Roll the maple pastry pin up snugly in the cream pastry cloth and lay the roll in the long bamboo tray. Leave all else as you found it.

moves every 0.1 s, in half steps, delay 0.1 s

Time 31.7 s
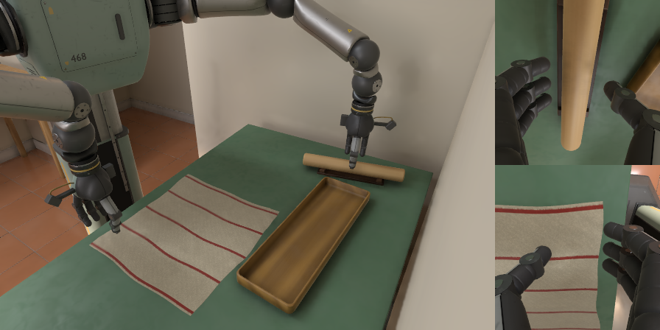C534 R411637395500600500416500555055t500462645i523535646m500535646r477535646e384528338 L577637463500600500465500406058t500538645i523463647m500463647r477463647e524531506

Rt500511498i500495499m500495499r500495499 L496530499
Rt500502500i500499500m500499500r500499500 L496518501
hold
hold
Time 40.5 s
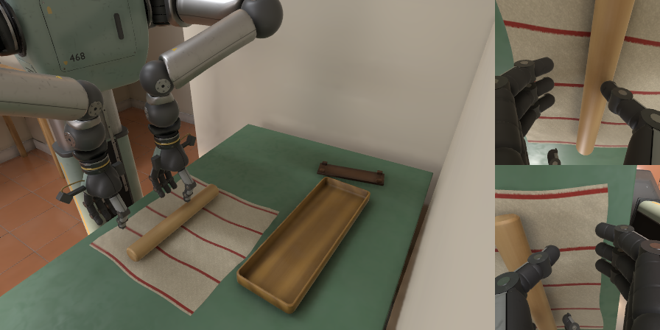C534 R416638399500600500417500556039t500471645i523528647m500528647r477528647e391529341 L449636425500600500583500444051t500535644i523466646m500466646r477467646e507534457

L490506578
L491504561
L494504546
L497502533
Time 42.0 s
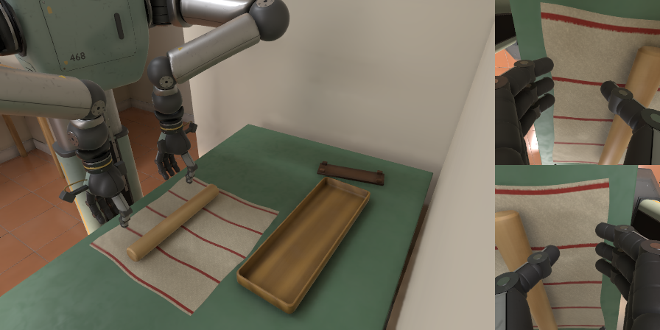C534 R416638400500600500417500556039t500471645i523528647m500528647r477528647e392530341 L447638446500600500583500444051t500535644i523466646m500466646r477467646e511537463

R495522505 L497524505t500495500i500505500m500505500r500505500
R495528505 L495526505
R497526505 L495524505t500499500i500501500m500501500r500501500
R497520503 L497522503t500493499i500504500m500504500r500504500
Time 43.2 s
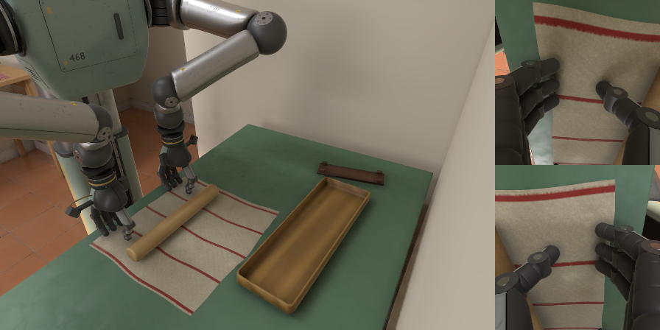C534 R415649401500600500417500556039t500471645i523527647m500527646r477527646e393539341 L446649446500600500583500444040t500530645i523473646m500473646r477472646e511545463

Ri500501500m500501500r500501500
Rt500502500i500499500m500499500r500499500 L500508502500500498500t500498500i500501500m500501500r500501500
R497502503t500505500i500495500m500495500r500495500 L498506502t500495500i500505500m500505500r500505500
L497504503
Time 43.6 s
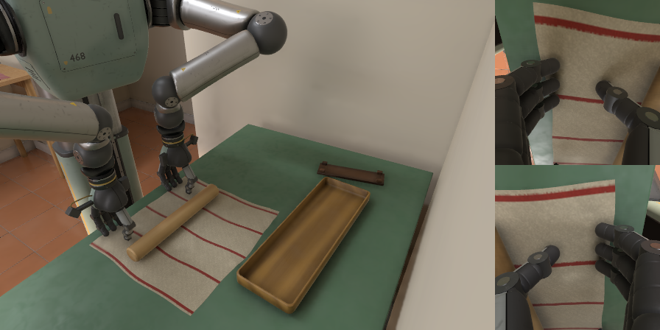C534 R415649401500600500417500556038t500471645i523527646m500527646r477527646e393539341 L446649446499600500583501444039t500530645i523473646m500473646r477472646e511545463

R497502503t500505500i500495500m500496500r500496500 L497504503t500495500
R495502503t500505500i500495500m500496500r500496500 L495504505t500495500i500504500m500504500r500504500
R495502505t500505500m500496500r500496500e507498505 L495504505t500495500i500504500m500504500r500504500
R495502505t500505500i500496500m500496500r500496500 L493504506t500494499i500504500m500504500r500504500
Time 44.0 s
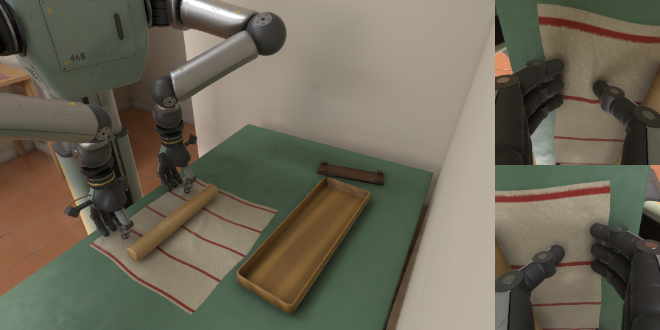C534 R414649401500600500417500556026t500477645i523521646m500521646r477521646e393539341 L445649447500600500583500444030t500526645i523478646m500478646r477477646e510546462

R495502505t500505500i500496500m500496500r500496500 L493504508i500504500m500504500r500504500
R493502506t500505500i500496500m500496500r500496500 L491504508t500494500i500504501m500504501r500504501
R491502506t500505500i500496501m500496501r500496501 Li500504501m500504501r500504501
R491502506t500505500i500496501m500496501r500496501 L493504508t500495500i500504500m500504500r500504500
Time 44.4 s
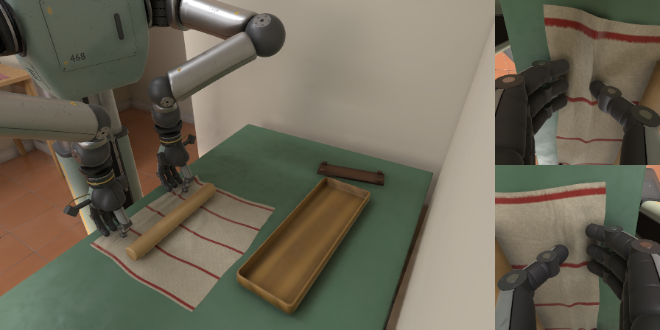C534 R414649402500600500417500556018t500481645i523517646m500517646r477517646e394539342 L444649448500600500583500444021t500522645i523483646m500483646r477483646e509546461

R493502506t500505499i500496500m500496500r500496500 L493504508t500494500i500505500m500505500r500505500
R493502506t500506500i500495500m500495500r500495500 L493504508t500494500i500505500m500505500r500505500
R493502506i500495500m500495500r500495500 L493504506i500504500m500504500r500504500
R491502506t500505500i500495500 L491504508t500499499i500505500m500505500r500505500
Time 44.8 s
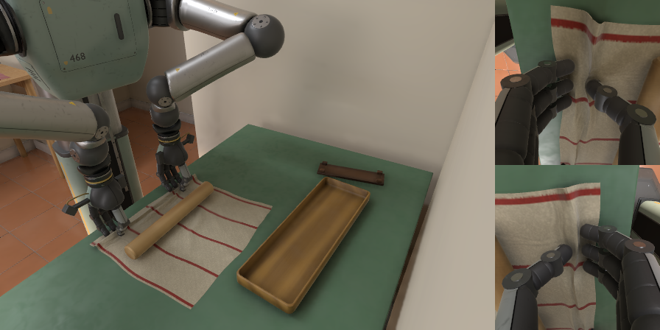C534 R412649403500600500417500556008t500486645i523511646m500511646r477512646e394539342 L443649448500600500583499444012t500518645i523489646m500488647r477488646e509546461

R489502506t500506500i500495500m500495500r500495500 L490504508i500505500m500505500r500505500
R487502507t500506500i500495500m500495500r500495500 L488504509i500505500m500505500r500505500
R486504509t500506499i500495500m500495500r500495500 L486504511i500504500m500504500r500504500
R486504509t500501499i500495500m500495500r500495500 L486504511t500499500i500504500m500504500r500504500
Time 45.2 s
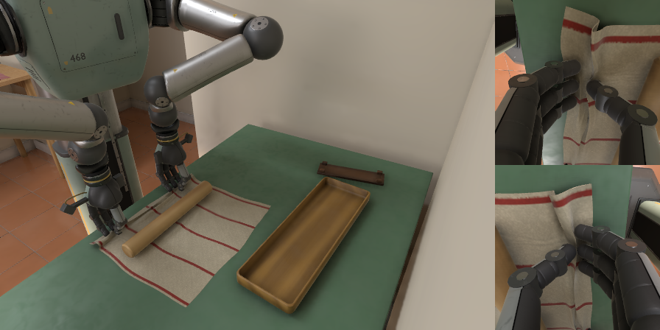C534 R411649404501600500417501556000t500489646i523506647m500507647r477506647e394540342 L442649449501600500583499444007t500519645i523495646m500495646r477494646e508547459

R484504512i500495500m500494500r500495500 L486504511t500499500i500504501m500504501r500504501
R484504512t500504498i500500499m500498499r500500499 L486504511t500499500r500504501
R486504509t500509497i500499499m500498498r500499499 L488504511t500496499i500499500m500499500r500499500
R489504506t500513496i500498499m500497498r500498499e492516500 L490504508t500492498i500501499m500501499r500500499
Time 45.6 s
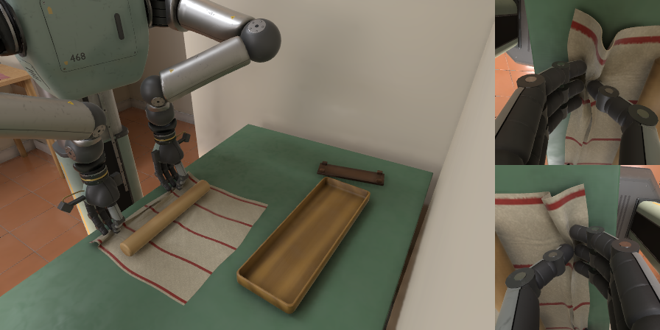C534 R409649405501600500417501556000t500487646i523502646m500504647r477502646e394541342 L440649451501600499583499444002t500520645i523500646m500500646r477500646e506548458

R493504506t500513495i500497499m500495498r500497499e491516498 L491504508t500489497i500502499m500502499r500502499
hold
hold
R495504503
Li500501499
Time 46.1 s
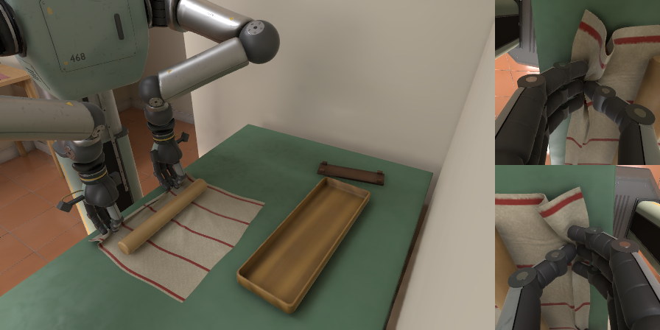C534 R408649405501600500417501556000t500490645i523499645m500506647r477500645e393542342 L439649451501600500583499444000t500516644i523502645m500499646r477501645e506549457

R495502503t500510496i500501500m500494498r500501500 Lt500492497
R497500503t500504498i500506501m500500499r500506501 Lm500503499
R498496500t500495499i500514501m500508499r500514501
R504492499500500502500t500490499i500517501m500511499r500517501
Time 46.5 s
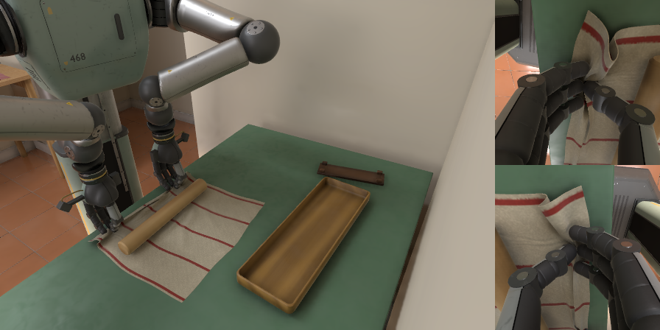C534 R408649405500600500417500556000t500490645i523502646m500507647r477503646e393542342 L439649451501600500583499444000t500516644i523503644m500499646r477502645e506549457

R506490499t500489500i500514501m500511500
R507490496500500502500m500507501
R507494496502500502500t500497500
R507498496503500503500m500501500
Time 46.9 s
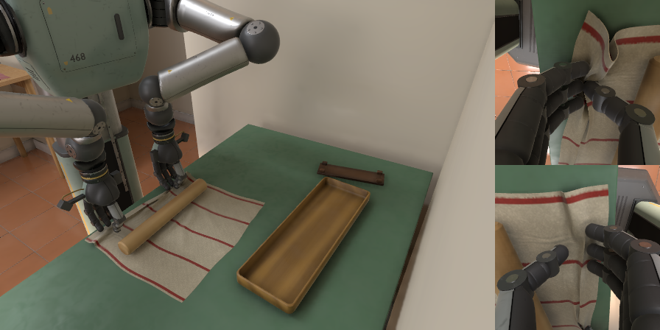C534 R410647404499600501417499556020t500480645i523518647m500518647r477518646e393541342 L439649451500600500583499444000t500515644i523503644m500499646r477502645e506549457

R505502497
R502504500
R500508502
R500510502
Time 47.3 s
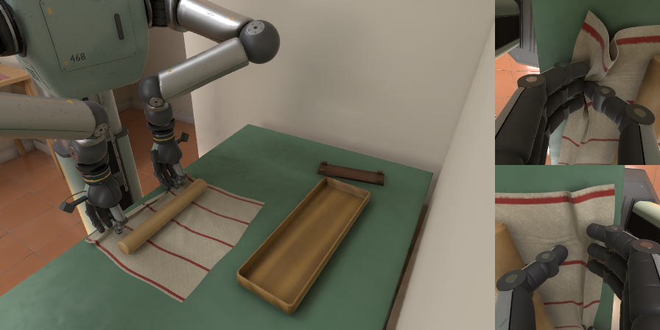C534 R411648404498600502417497556021t500480645i523519647m500519646r477518646e392540341 L439649451500600500583499444000t500515644i523503644m500499646r477502645e506549457

R498508502
R498504502
Rt500499501
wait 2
R497498503t500495501i500503500m500503500r500503500
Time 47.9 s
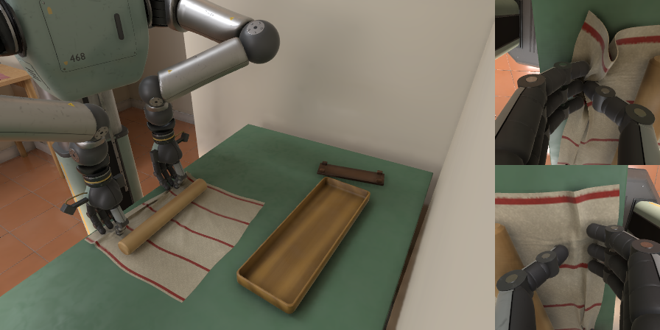C534 R411649404498600502417497556020t500481644i523519647m500519646r477518646e392541341 L439649451500600500583499444000t500515644i523503644m500499646r477502645e506549457

R495492505500500500500t500491501i500506500m500506500r500507500
R493490506t500488500i500507500m500507500r500508500
R493492506t500494500 Lt500493498
R495496505
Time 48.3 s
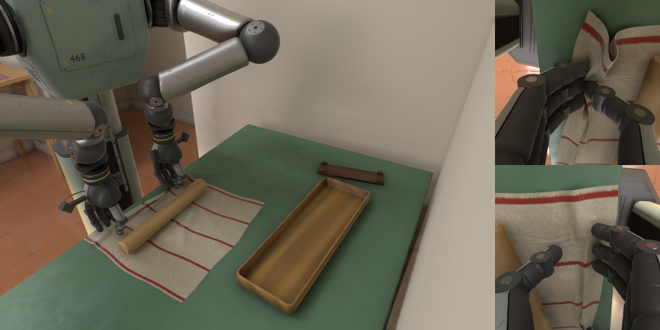C534 R410648404498600502417497556035t500472645i523524647m500525646r477525646e392541341 L439649451500600500583500444000t500515644i523503644m500499646r477502645e506549457

R497500505t500501500r500501500
R499504504
R498506502
R498508502
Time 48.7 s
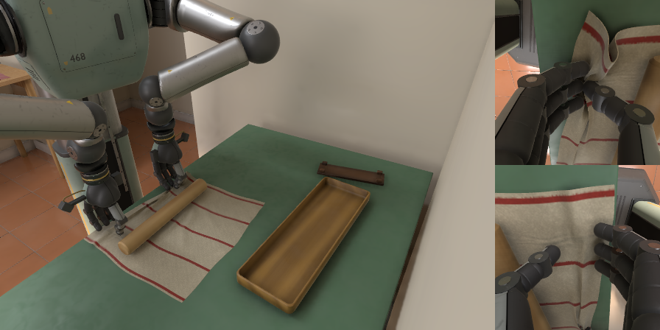C534 R409648405498600502417497556037t500472645i523526647m500526647r477527646e392541342 L439649451500600500583499444000t500515644i523503644m500499646r477502645e506549457

R498506502
R498504502
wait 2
Rt500504500i500496500m500497500r500497500
Rt500505500i500495500m500495500r500495500
